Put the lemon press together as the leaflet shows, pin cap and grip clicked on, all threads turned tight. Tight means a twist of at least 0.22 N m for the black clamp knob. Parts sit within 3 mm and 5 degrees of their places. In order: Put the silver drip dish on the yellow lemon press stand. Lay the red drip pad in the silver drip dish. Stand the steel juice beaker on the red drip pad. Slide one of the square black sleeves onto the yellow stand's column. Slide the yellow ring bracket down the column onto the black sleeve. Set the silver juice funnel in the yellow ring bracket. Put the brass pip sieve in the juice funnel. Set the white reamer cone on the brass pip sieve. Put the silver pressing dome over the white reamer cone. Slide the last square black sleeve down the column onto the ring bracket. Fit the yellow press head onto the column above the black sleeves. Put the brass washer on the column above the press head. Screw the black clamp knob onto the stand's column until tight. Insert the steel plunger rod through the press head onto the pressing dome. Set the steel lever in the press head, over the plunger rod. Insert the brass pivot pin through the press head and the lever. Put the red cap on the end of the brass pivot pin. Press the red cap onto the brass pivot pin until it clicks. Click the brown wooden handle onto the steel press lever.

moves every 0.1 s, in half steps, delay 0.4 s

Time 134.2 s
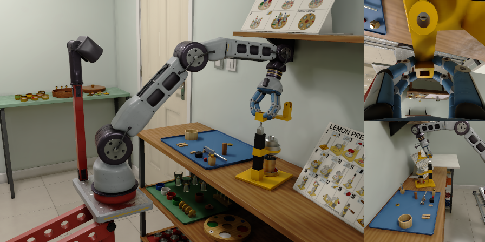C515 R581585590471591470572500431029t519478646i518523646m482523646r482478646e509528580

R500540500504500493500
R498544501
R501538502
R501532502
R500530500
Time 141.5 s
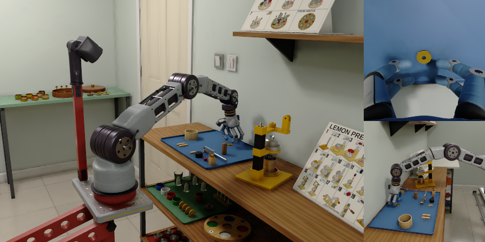C515 R572652707515598508452500588041t519471631i518528631m482529630r482472631e503564632

Ri500501501
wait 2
Rt500505500i500497501m500497500r500503500
Ri500496501m500495500r500505500
Rr500505500
Rt500502500i500496501m500495500r500505500
Ri500496501m500495500r500505500
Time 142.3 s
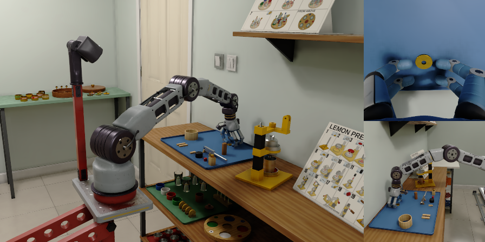C515 R572656707515598508452500588041t519472630i518528630m482529630r482472631e504567633

Rt500502500i500496501m500495500r500505500
Rt500502500i500496501m500495500r500505500
Rt500503501i500496501m500495500r500505500
Rt500498501i500501501m500495500r500505500
Rm500495500r500505500
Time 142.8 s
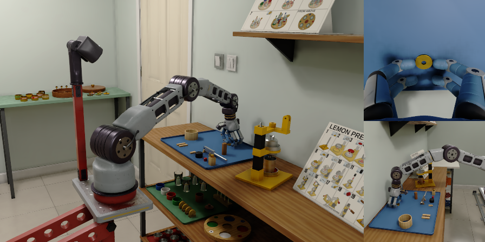C515 R572656707515598508452500588030t519477630i518523630m482522630r482479631e504567633

Rm500495500r500505500
Rm500495500r500505500
Rm500495500r500505500
Rm500495500r500505500
Rm500495500r500505500
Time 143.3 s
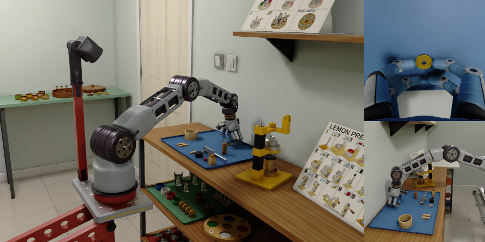C515 R572656707515598508452500588028t519477630i518521630m482514630r482486631e504567633

Rm500495500r500504500
Rt500504500i500498500m500499499r500502499
Rt500506499i500495499m500496497r500504497
hold
Rt500506499i500493498m500495497r500505497
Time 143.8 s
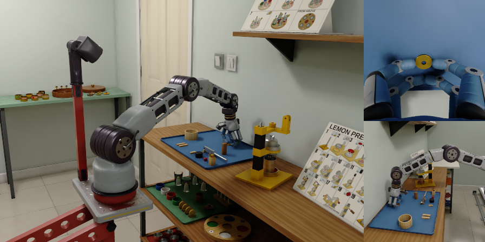C515 R572656707515598508452500588028t519477630i518521630m482507631r482493631e504567633

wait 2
R500500500
R500494500
R500482500
R499468498t500503499i500495499m500497499r500503499
R502448480i500496499m500498499r500502499
R504436457500498500500i500495498
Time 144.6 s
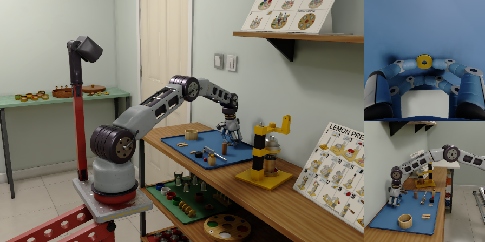C515 R573656707515599508452500588026t519480630i518522630m482506630r482494630e504567633

R509426426498496501500
R511428405
R513430392496496501500
R511432386
R513434383496496501500
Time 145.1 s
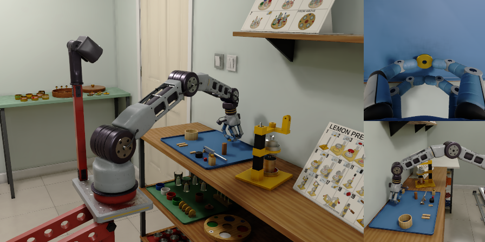C515 R573649704516598508452500587025t519480631i518521631m482507630r482494630e503559630

R513434383
R513436385498498499500
R513434385498498499500
R513434383498498499500m500497498r500503498
R513436383498498499500
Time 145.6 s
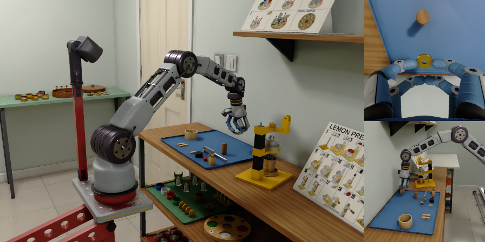C515 R575629676515599507449502586025t519480631i518521631m482507630r482494630e499537612

R513436383497500497500m500497499
R513436385497500497500
R513436385499500496500
R513438383
R513438383499502496500
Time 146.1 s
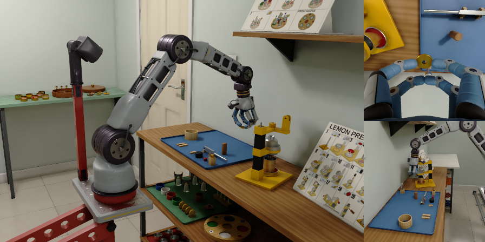C515 R578613647516598506447503585025t519480631i518521631m482507630r482494630e493521594

R512442381499504498500
R510452382502508499500
R509468386505512503500
R506484404506514505500
R506498429506512505500
